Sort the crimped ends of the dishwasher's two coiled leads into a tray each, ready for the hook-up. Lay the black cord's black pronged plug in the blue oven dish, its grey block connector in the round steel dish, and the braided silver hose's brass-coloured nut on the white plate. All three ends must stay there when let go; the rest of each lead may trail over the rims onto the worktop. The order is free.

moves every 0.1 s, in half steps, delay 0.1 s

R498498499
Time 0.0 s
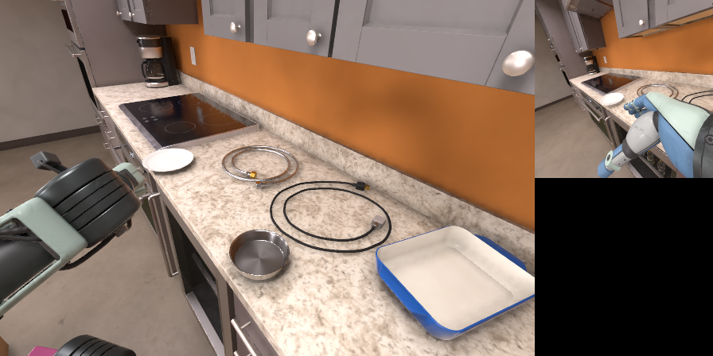C532 R426573356431562538542492590080t513490603i518589604m503590605r489590602l476588586e393579231

hold
Ri501500500r500491501l500498501
Rm501500500r500464495l502480506
Ri502500500m502500500r502447472l505455497
Rr502458456l506449473
Rr502482464l503470461
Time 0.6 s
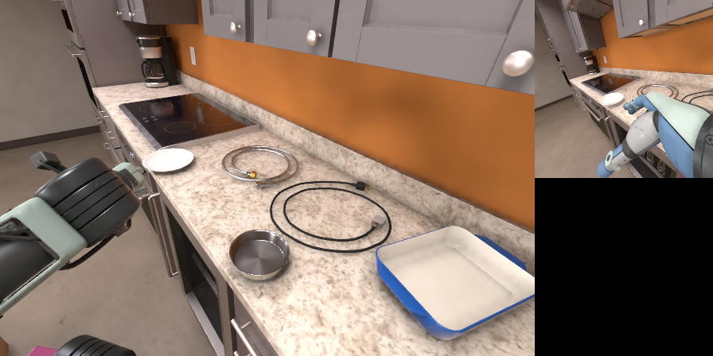C532 R426573356431562538542492590080t513490603i519589604m504590605r490551595l479564591e393579231

R500500500l502491469
Rl500500489
Rt500501500i500499500m500499500r500501496l500500496
R515504502500502500500t500509501i500488501m500491500
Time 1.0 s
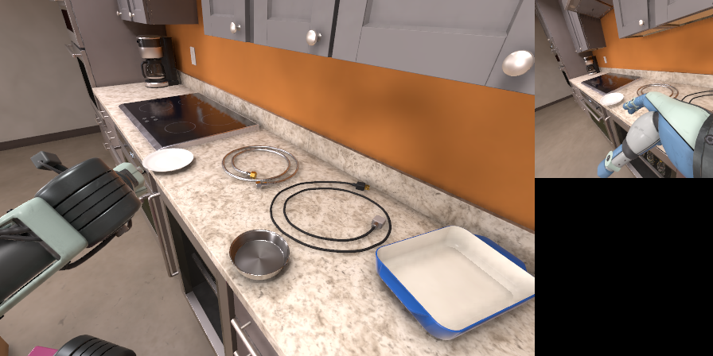C532 R426573356431562538542492590080t513489603i520589604m505590605r492533559l482532552e394579231

R541512510499504497500t500512501i500485501m500488500
R566520518499508497500t500514501i500487500m500488500
R585526526498510499500t500513500i500490500m500488500
R596528528498510496500t500505500i500495500m500493500
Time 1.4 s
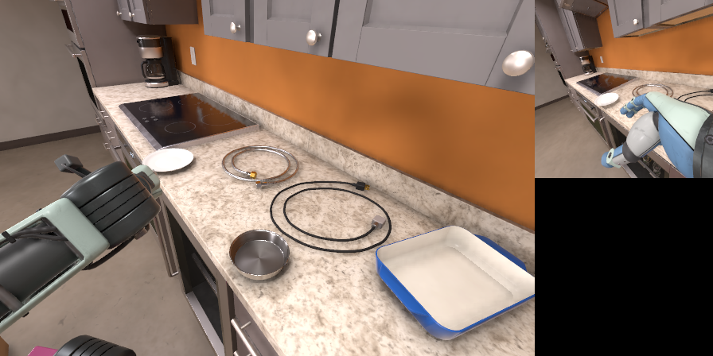C532 R438577358434563540546492588058t513503605i520573605m505576605r491534556l482532550e399573235

R596530528498512496500t500505500i500497500m500495500
R596530528499514497500t500505500i500498500
R596528528499514497500t501518498i499492499m500493499r500500498l501501498
R596528528498516496500t500506500i500496500m500496500r500500499l501500499
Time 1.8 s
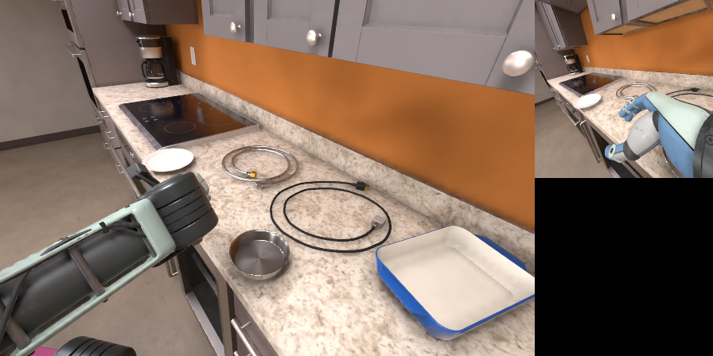C532 R457583364438565544552492585047t513510605i520568605m505570605r491534556l482532550e406567242

R596528528498518496500t500496500i500502500m501500500r500500501
R597526526498522496500m500502500r500500501l500500501
R599528527498526496500
R598526529498528496500
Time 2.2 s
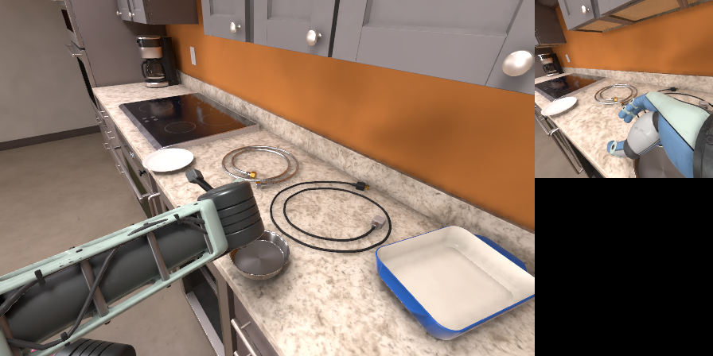C532 R482590371447567552565492576043t513512604i520567605m505568605r492534555l482533550e415558257

R598526529497532498500
R594524527497534498500
R593522526497536498500
R587522524498538499500
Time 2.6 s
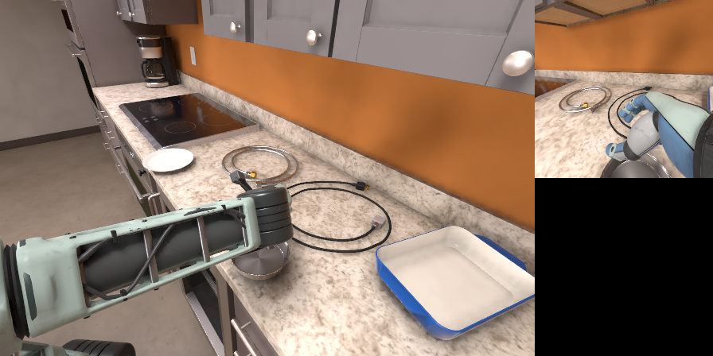C532 R505596377462569561581493559044t513511604i520568605m505568605r492534555l482533550e420551273

R579518524499538497500
R573516523498538496500
R567514521498540499500
R562514518497540501500
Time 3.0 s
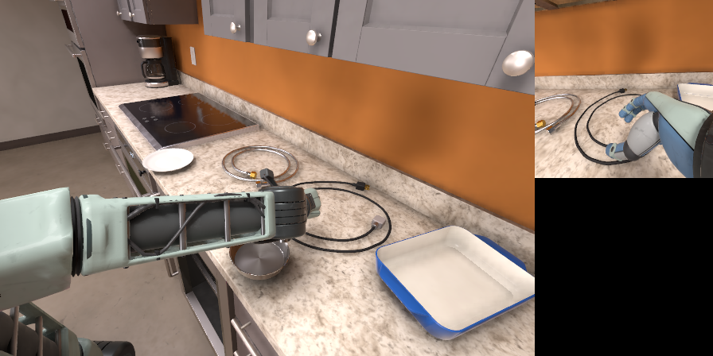C532 R523601382482571568594492534044t513511604i520568605m505568605r492534555l482533550e421546289

R560512517498538499500
R555510518498538499500
R553510517498540499500
R553510517498538499500
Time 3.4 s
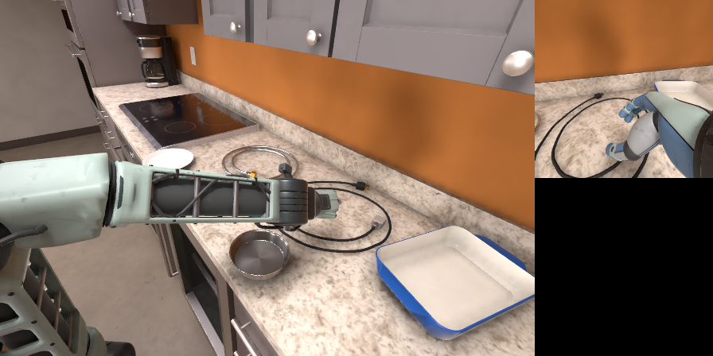C532 R536604386499572569599493509044t513511604i520568605m505568605r492534555l482533550e421544302

R553510517497538501500
R553510517497538501500
R553512517497538501500
R554510520499540502500e496518633
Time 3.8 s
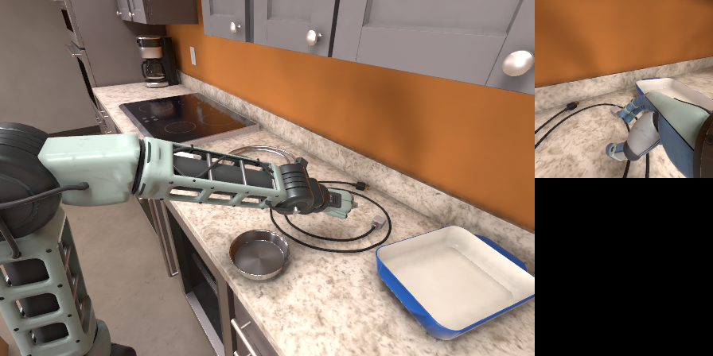C532 R549606389519573565598493480044t513511604i520568605m505568605r492534555l482533550e423545320

R555508518500540500500e490532654
R554512520498538499500
R556518516498538499500
R556528519497536501500
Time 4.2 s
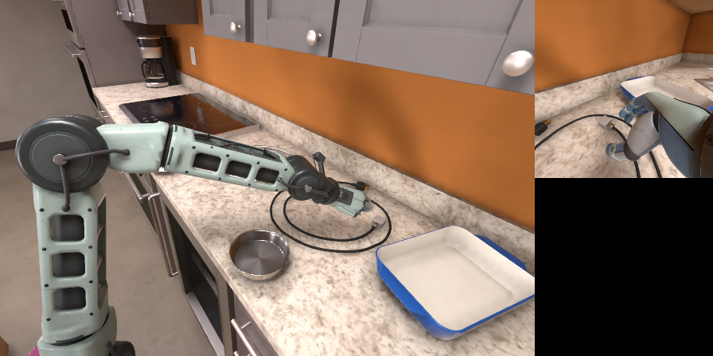C532 R563610393538574555586493450044t513511604i520568605m505568605r492534555l482533550e423555360

R555538518499532502500
R544538513500522500500
R529532507500512500500
R513520501500506500500
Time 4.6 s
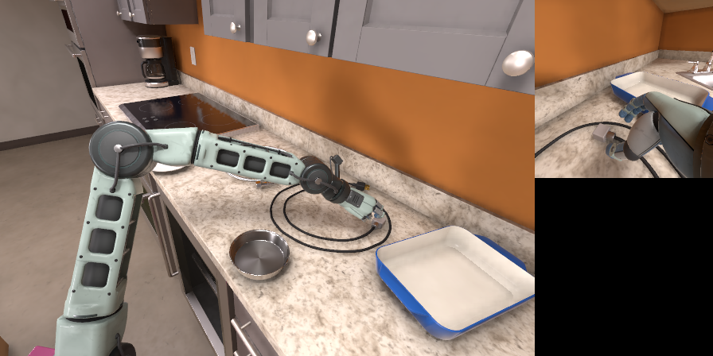C532 R574617397547575546575493434044t513511604i520568605m505568605r492534555l482533550e428565378

R504508500
hold
hold
hold
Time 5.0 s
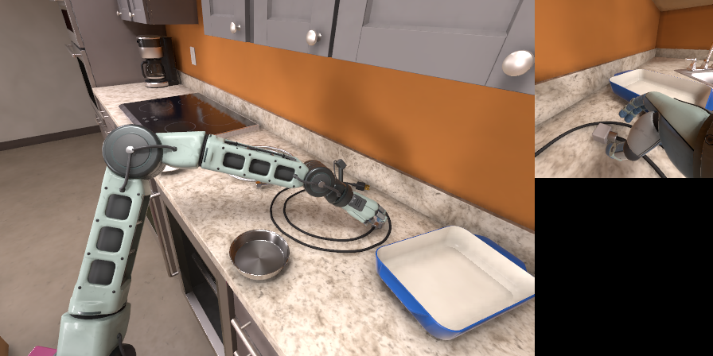C532 R576620397548575545573493432044t513511604i520568605m505568605r492534555l482533550e430568381

hold
R497496498
R496494495
R496492495
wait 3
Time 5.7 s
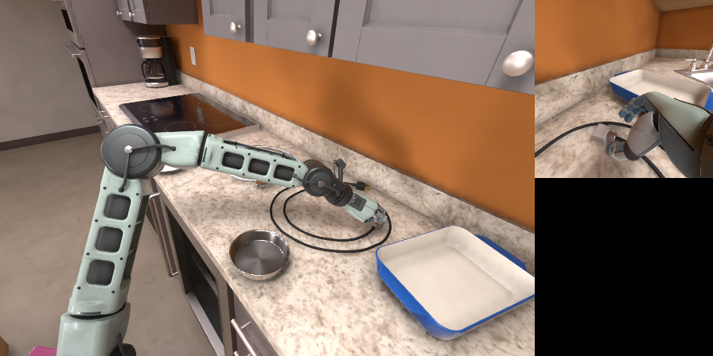C532 R576620397548575545573493432044t513511604i520568605m505568605r492534555l482533550e430568381

R521516508
R542534520
R549546524
R543546522
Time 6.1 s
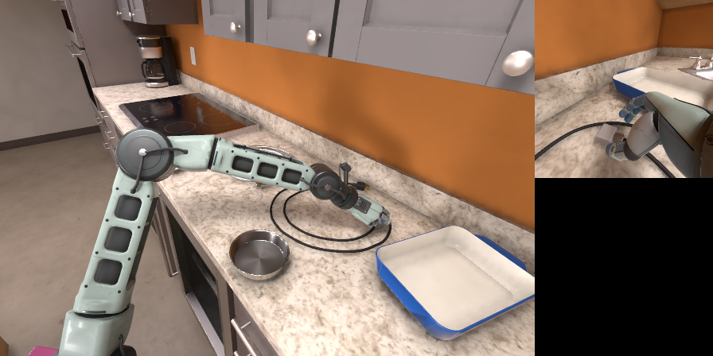C532 R582625400548575545573493432044t513511604i520568605m505568605r492534555l482533550e435571383

R528540515
R514530509
R503512502500498500500
hold
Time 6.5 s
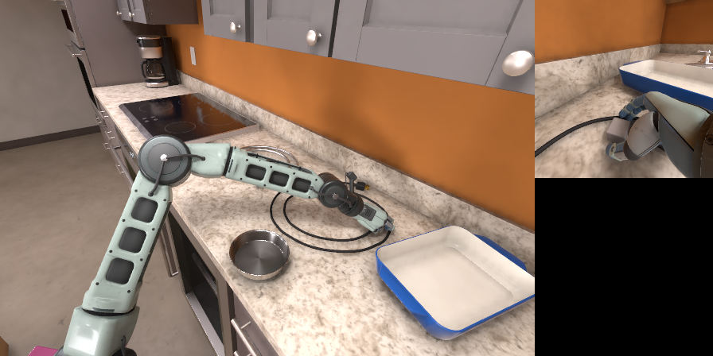C532 R588634403548575545574493433044t513511604i520568605m505568605r492534555l482533550e443577387

hold
hold
Rt500509500i500492500m500492500
Rt500513500i500488500m500489500
Ri500489500m500489500
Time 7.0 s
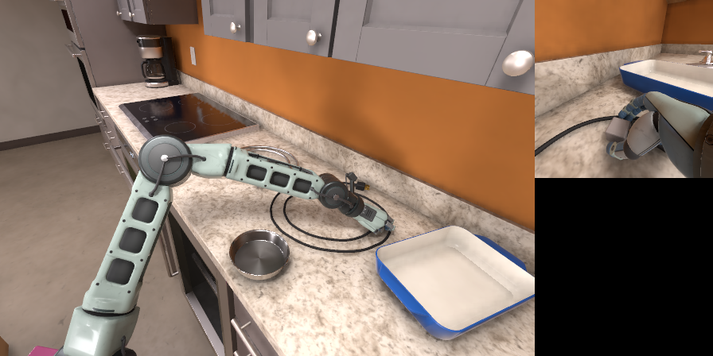C532 R588634403548575545574493433031t513518605i520561605m505561605r492534555l482533550e443576387

Rt500504499i500499500m500499500
Rt501510498i500497499m500498499r500500497l500500498
Rt501516496i499494498m499495498l501500498
R498498499l501500498
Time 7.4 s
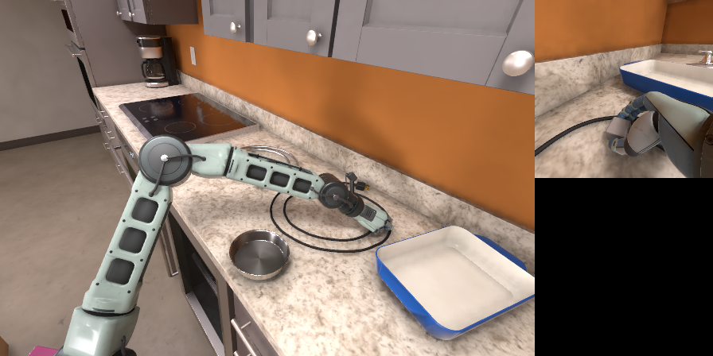C532 R588634403548575545574493433028t513519604i520561605m506560605r492534554l482533549e443577387

Ri499491498m499492498r500500498l501500498
Rt501515496r500500498
Rt501517496i499490498m500491498r500500498l500500498
Rt502519495i499489498m500490497r500500498l500500498
R495484497500502500500t502520494i499489497r500500498
R489456495500506500500r500500498l500501498
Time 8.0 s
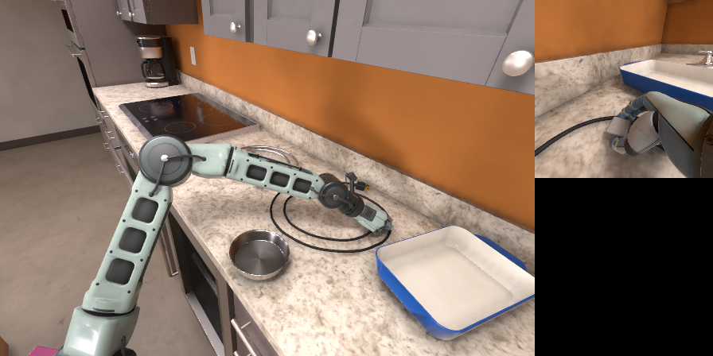C532 R588634403548576545574493433027t513520604i520560605m506559605r492534550l482533545e443577387

R479428492500510500500t501514496i499492498m499493498r500501498
R468410487499516502500
R453410480499522502500r500501499l500501499
R434420473497528501500t502516496
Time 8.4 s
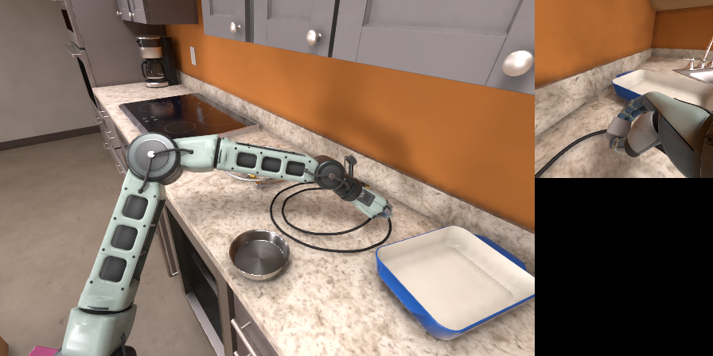C532 R583618401551576540567493426027t512520604i519560605m505559605r492535548l482534544e437576389

R422442467498534503500t502518495i499491498m500492497r500501499
R412464463498536503500t503520495i499490498m500491497
R407484460498538503500t503521494m500490497
R405494459498538503500
